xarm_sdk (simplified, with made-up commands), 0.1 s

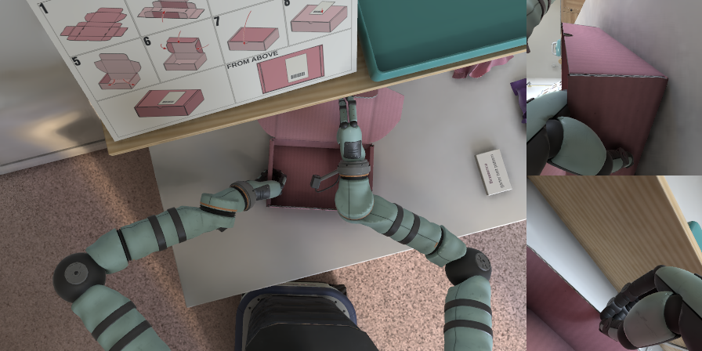R 683 -35 177, 92 8 -38, 38 3 92, 0, tips 13 40 102, 17 49 104, 3 55 106. L 552 109 23, 59 -5 -81, 1 100 -5, 3, tips 12 -32 104, 18 -46 105, 7 -47 105. Base. Camera 438 121 1184, 9 0 -100, 3 -100 0
right.set_servo_cartesian([682.9, -35.3, 177.2, 112.5, 0.1, 95.0])
right.set_gripper_position(0)
right.move_thumb(12.7, 40.0, 102.4)
right.move_index(17.4, 49.1, 104.5)
right.move_middle(3.4, 55.0, 106.0)
left.set_servo_cartesian([551.7, 109.1, 22.8, -176.6, 35.9, -178.6])
left.set_gripper_position(28)
left.move_thumb(11.6, -31.6, 104.1)
left.move_index(17.7, -46.3, 105.1)
left.move_middle(6.8, -47.4, 104.7)
base.move(0.0, 0.0, 0.0)

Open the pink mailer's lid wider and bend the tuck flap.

right.set_servo_cartesian([679.8, -35.0, 183.2, 113.2, 0.1, 95.0])
right.set_gripper_position(148)
right.move_thumb(12.7, 21.9, 106.4)
right.move_index(17.9, 62.6, 107.5)
right.move_middle(3.4, 64.0, 107.0)
left.set_servo_cartesian([553.3, 110.2, 12.4, -177.1, 35.9, -179.1])
left.set_gripper_position(0)
left.move_thumb(18.0, -68.3, 81.1)
left.move_index(15.7, -22.2, 91.0)
left.move_middle(4.6, -35.5, 98.7)
